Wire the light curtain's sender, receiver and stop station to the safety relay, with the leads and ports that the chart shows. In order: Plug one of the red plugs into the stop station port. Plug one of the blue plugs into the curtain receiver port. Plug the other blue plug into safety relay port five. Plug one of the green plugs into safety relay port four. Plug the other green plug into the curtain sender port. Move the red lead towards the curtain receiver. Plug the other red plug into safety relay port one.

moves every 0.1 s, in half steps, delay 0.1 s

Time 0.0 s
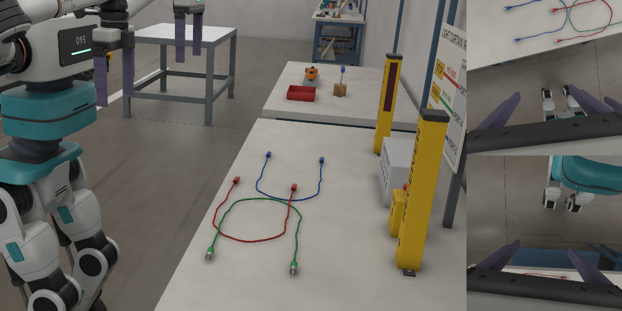C520 R431578568500600500527500596128e391524505 L471561630500600500473500404128e449507701

hold
B500500502
B500500508
B500500516
B500500525
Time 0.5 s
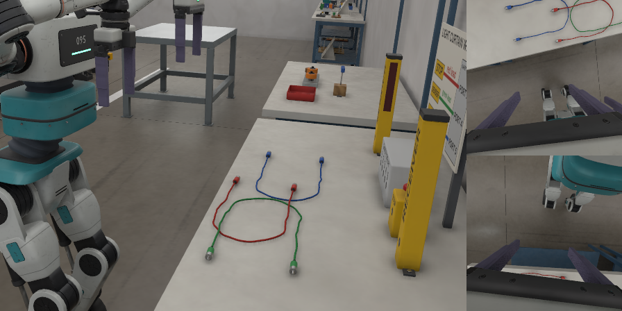C520 R432578569500600500525500597128e393524505 L470561632500600500475500403128e448507701

L500500502 B500500532
B500500539
R500500502 B500500546
L500500502 B500500553
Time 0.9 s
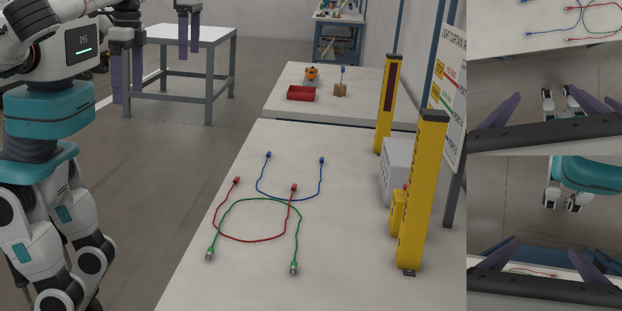C520 R438578577500600500515500599128e404524509 L470561644500600500485500401128e441507710

B500500559
B500500564
B500500569
B500500573
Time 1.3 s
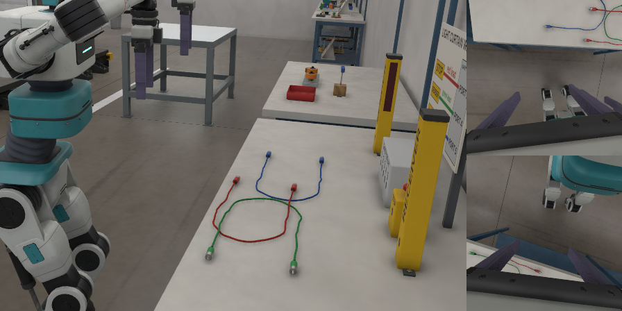C520 R446578593500600500496500600128e425524519 L465561664500600500504500400128e425507723

R502500502 B500500576
B500500578
R500500500 B500500580
B500500581
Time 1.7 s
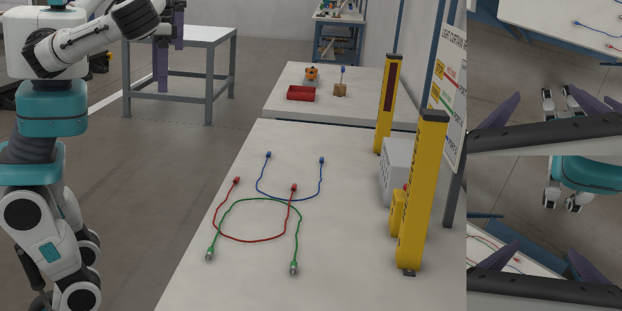C520 R452578614500600500473500596128e449524537 L454561688500600500527500404128e401507735

B500500581
B500500581
B500500579
B500500576
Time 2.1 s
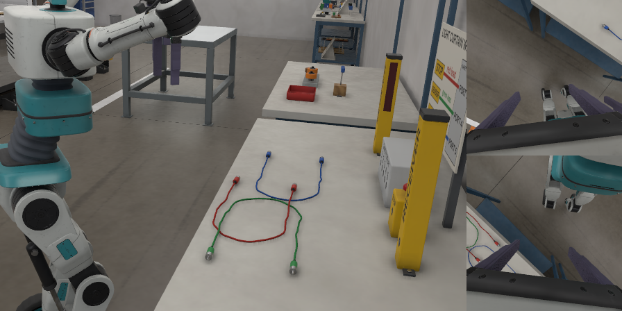C520 R453578637500600500450500586128e469524562 L436561709500600500550500414128e374507742

B500500573
B500500570
B500500565
B500500559
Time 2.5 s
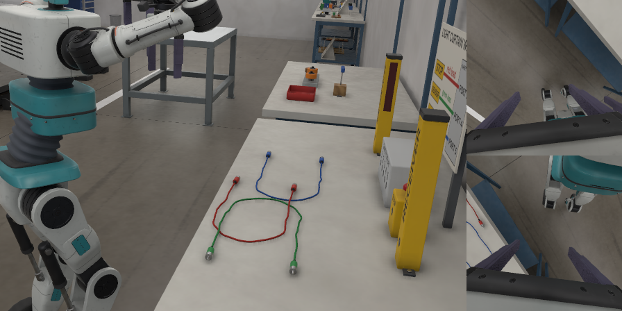C520 R449578658500600500432500573128e481524589 L417561724500600500568500427128e348507742

B500500553
B500500548
B500500541
R500500498 B500500533
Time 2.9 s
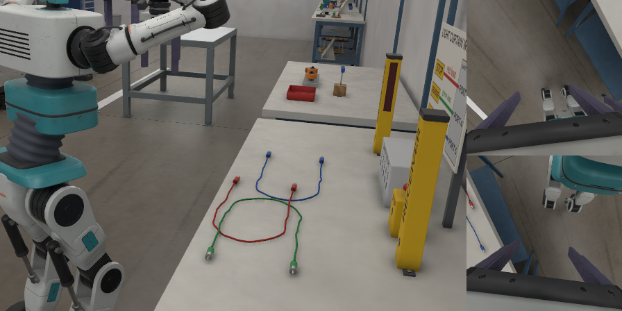C520 R443578672500600500421500561128e486524610 L401561732500600500579500439128e329507738

B500500525
L502500498 B500500518
R502500498 B500500510
L502500500 B501500501
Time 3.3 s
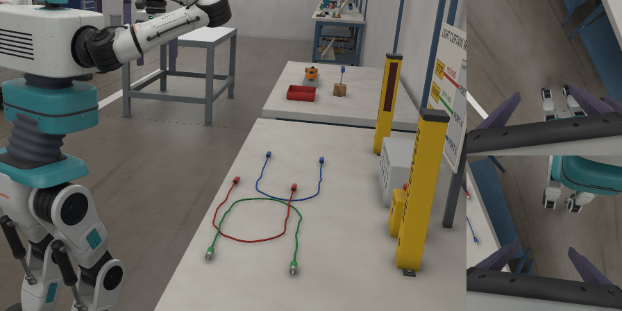C520 R440578677500600500417500556128e488524620 L393561734500600500583500445128e320507735

B505500492
B512500482
B519500472
L504502502 B525499463
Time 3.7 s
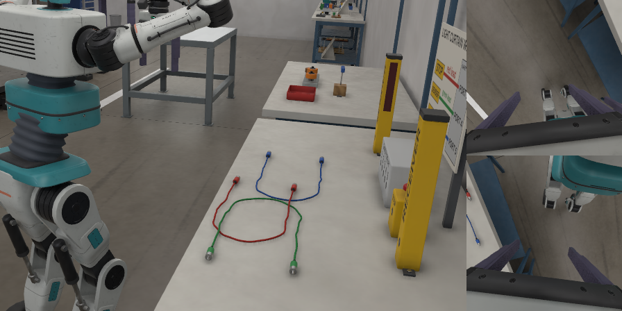C520 R444578677500600500419500559128e489524619 L399561736500600500581500442128e324507738

B530498455
B535498448
B540498441
R502500500 B544498434
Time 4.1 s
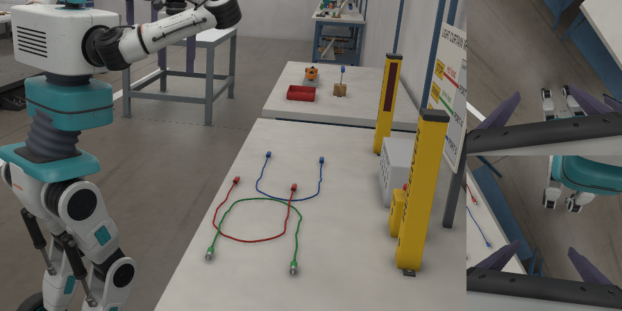C520 R459578675500600500428500570128e494524612 L423561740500600500572500430128e347507752

L502500500 B548497429
B550496425
B552496423
B552496421
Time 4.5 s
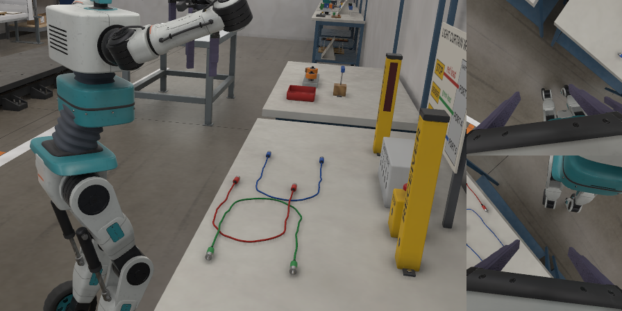C520 R480578669500600500446500584128e501524599 L460561740500600500554500416128e387507768

B552496421
B552496422
B551497424
B549497427
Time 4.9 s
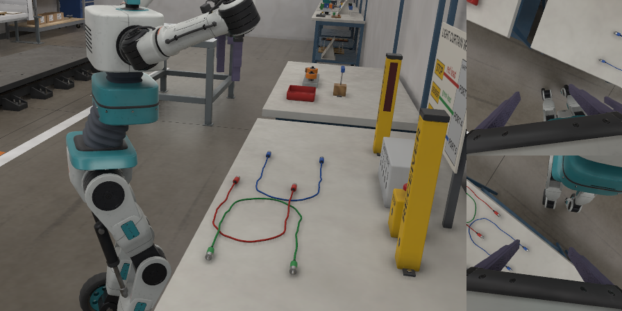C520 R502578656500600500467500595128e505524584 L499561730500600500533500405128e435507775

B545497432
B541497438
B537498444
B533499451
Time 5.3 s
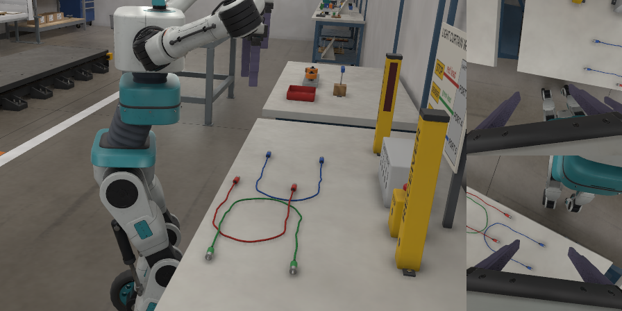C520 R517578642500600500487500599128e505524570 L530561714500600500513500401128e478507772

B527499459
B521499468
R498500500 B515500478
R498500502 L498500502 B508500488
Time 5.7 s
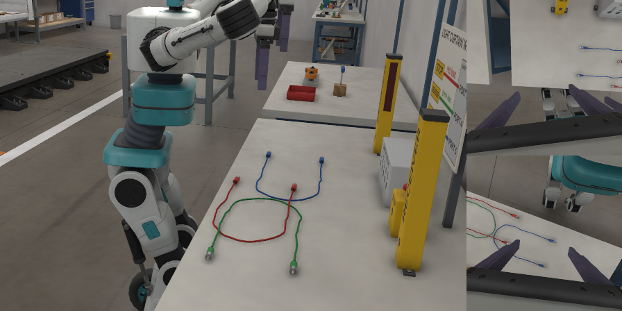C520 R524578632500600500499500600128e504524562 L545561703500600500501500400128e503507765

L498500504
R498498502
hold
hold
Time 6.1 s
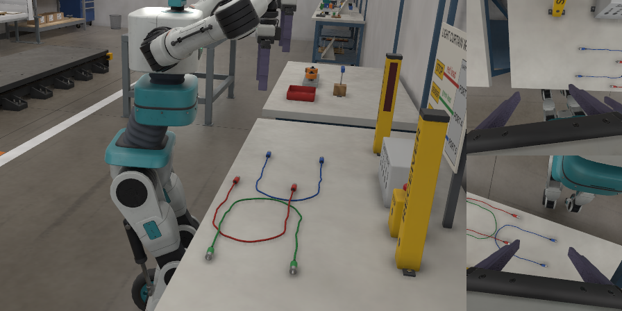C520 R524578632500600500500500600128e504524561 L546561702500600500500500400128e507507764

hold
hold
hold
R503502484500504502460
R509504466500510504460
